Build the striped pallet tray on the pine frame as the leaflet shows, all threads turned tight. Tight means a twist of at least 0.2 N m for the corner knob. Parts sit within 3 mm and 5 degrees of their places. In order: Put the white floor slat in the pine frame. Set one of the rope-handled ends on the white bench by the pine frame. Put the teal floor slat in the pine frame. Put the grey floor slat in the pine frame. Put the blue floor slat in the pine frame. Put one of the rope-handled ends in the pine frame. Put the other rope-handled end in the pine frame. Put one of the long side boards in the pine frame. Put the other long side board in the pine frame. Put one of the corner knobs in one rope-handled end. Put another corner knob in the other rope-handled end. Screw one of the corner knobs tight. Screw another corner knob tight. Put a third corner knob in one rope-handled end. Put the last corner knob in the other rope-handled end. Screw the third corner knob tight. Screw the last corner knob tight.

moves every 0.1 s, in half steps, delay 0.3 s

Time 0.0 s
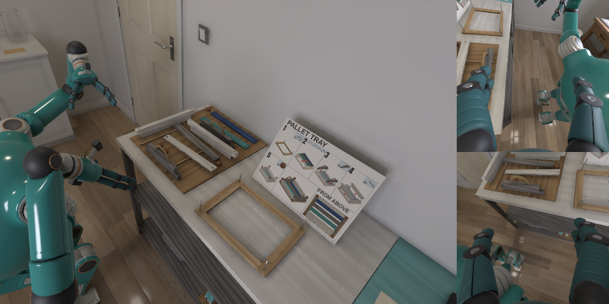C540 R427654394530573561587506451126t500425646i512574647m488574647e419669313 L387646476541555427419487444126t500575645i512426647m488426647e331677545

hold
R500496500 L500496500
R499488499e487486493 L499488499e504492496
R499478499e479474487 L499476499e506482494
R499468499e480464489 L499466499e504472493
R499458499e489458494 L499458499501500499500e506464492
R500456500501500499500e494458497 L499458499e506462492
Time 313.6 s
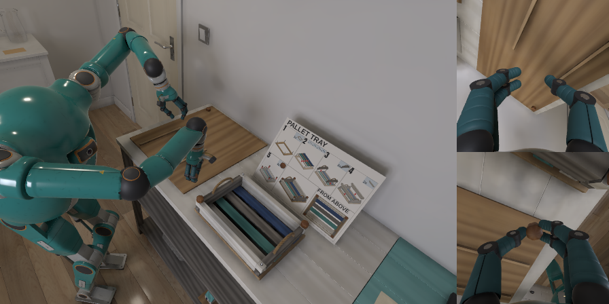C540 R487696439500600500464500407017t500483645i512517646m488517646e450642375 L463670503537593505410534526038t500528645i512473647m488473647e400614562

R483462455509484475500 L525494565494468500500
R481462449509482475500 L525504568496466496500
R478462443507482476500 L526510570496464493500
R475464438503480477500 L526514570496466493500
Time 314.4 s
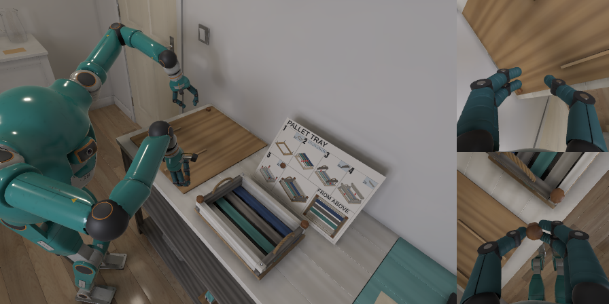C540 R479680419532594513489517402017t500483645i512517646m488517646e445637342 L473669530536592513409538481036t500527645i512474647m488474647e391611564

R471472416482476496500t500515494i500487495m500488496 L528528571493466493500
R471472416480476500500t500516493 L525530571492466494500
R470474415480474500500t500515494i500488496m500489496 L526530570490466496500
R470476415479474498500t500516493i500487495m500488495 L526532567489466500500
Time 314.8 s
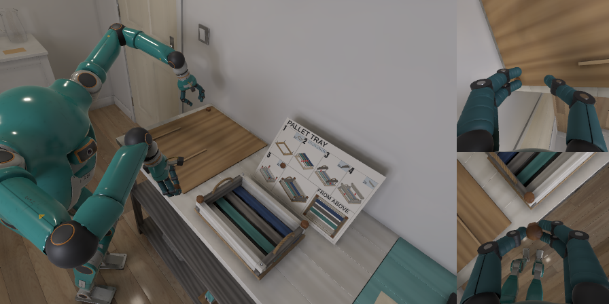C540 R473673400539591512510508401017t500483645i512517646m488517647e435632324 L480675546535592518419540456036t500527645i512474647m488474647e390612564

R470480415479476501500t500511496i500491497m500492497 L525534562487468504500
R470482415477476503500 L526536561486470508500
R471488416476476504500 L524536558483474514500
R472492418477476505500 L521536553483476517500
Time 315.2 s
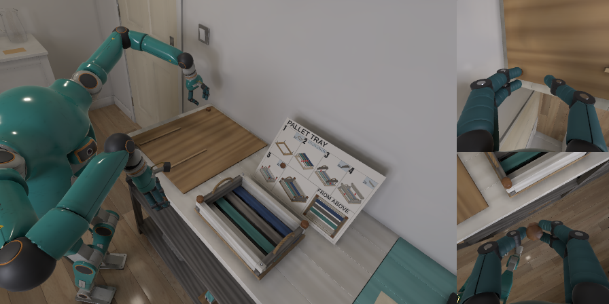C540 R465667381539592505529493405017t500483645i512517646m488517646e422625310 L485682561531593519434535434036t500527645i512474647m488474647e394615564

R472498421480476505500 L519534545483478517500e558536485
R472504423480478505500 L518534541484480518500e564536479
R477510433483482503500 L515532535487484518500
R481518446487484501500 L512534530489486517500
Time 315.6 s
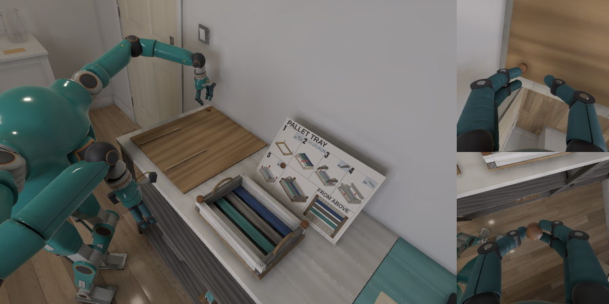C540 R459665363536593497547479414017t500483645i512517646m488517646e406621300 L490690573517598511446518418036t500527645i512474647m488474647e404623563

R485516459492488500500 L511524523491488511500
R489514472494492500500 L507520516494492508500
R496508484497496500500 L503510509
hold
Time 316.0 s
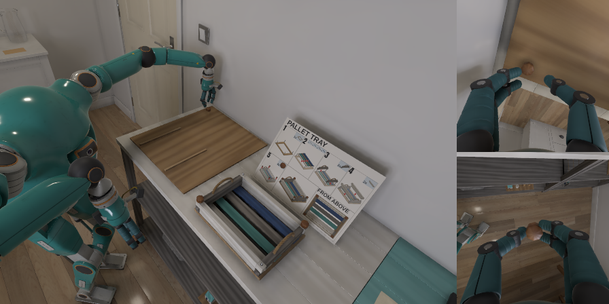C540 R453668349535593491558471424017t500483645i512517646m488517646e391617295 L493697580503600501455502411036t500527645i512474647m488474647e419631558

R499500499500500500500
hold
hold
hold
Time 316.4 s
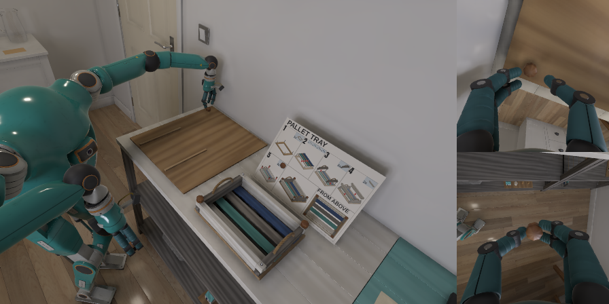C540 R452669346535593490560469426017t500483645i512517646m488517646e386616294 L494699581500600500457500410036t500527645i512474647m488474647e424635554

hold
L503518503501500501500
L507536504
L506540503
L501528501
L500514500
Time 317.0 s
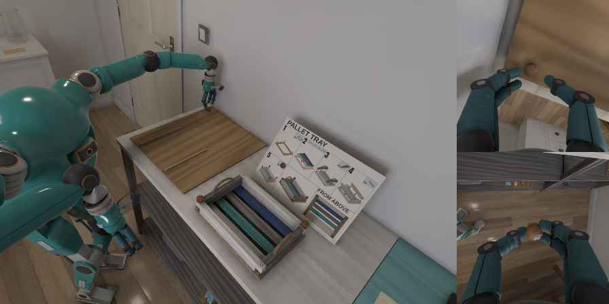C540 R452669346535593490560469426017t500483645i512517646m488517646e385615294 L494701581500600500457500410036t500527645i512474647m488474647e424635554

L500504500
hold
hold
hold
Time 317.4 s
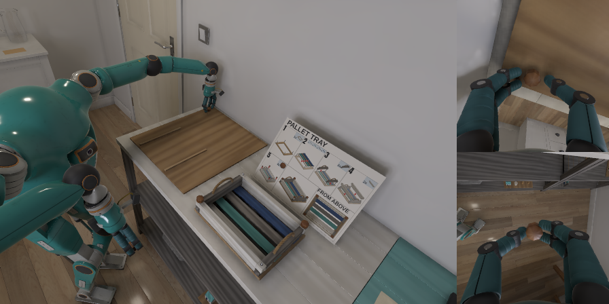C540 R452669346535593490560469426017t500483645i512517646m488517646e386616294 L494707582500600500457500410036t500527645i512474647m488474647e426639553

L501502499t500495500i500505500m500505500
L500504497
Lt500495500i500505500m500505500
Lt500495500i500505500m500505500
Lt500495500i500505500m500505500
Lt500495500i500505500m500505500
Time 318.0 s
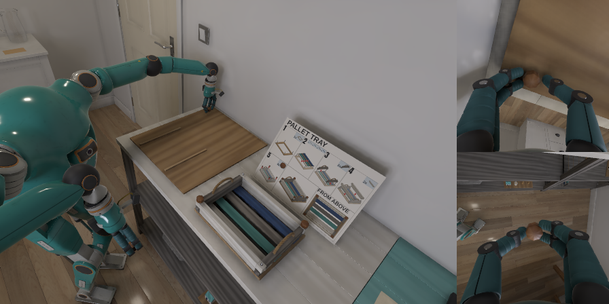C540 R452669346535593490560469426017t500483645i512517646m488517646e385616294 L494708581500600500457500410028t500523645i512478647m488478647e426639553

Lt500498500i500505500m500505500
L500498500t500497499i500502499m500502499
L500490500t500491496i500507497m500507497
L500478500t500484493i500511495m500511495
